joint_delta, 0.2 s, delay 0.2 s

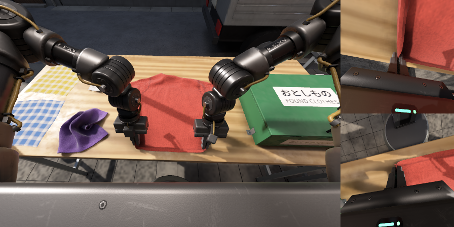R joints 107 17 -120 134 -53 12 24, 300 -140 824, -31 2 -95, 4 100 0, 3. L joints 102 19 -112 131 -64 14 18, 316 139 824, -31 1 -95, -3 -100 0, 4. Torso joints 633. Base. Head 0 56. Camera 122 0 1317, 56 0 -83, 0 -100 0

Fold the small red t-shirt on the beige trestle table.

R487491499533522501537498 L481497507535510509538496 T502 B500500500
